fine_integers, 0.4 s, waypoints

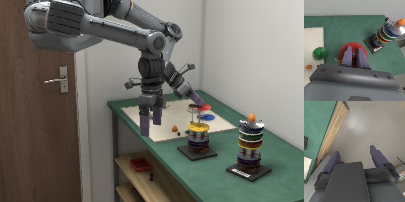R 463 -266 309, 0 0 -100, 0 -100 0, 94. L 489 214 245, 66 34 -67, 46 -89 0, 19. Base. Camera 1003 -1564 893, -36 87 -33, 92 38 0
46342,-26587,30902,31415,-9,-1,9400,48898,21382,24518,-26323,-6359,-11692,1939,0,0,0

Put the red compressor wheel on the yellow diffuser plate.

46357,-26605,30899,31412,-3,1,9400,48852,21366,23997,-26044,-6303,-12182,37,-2,0,1
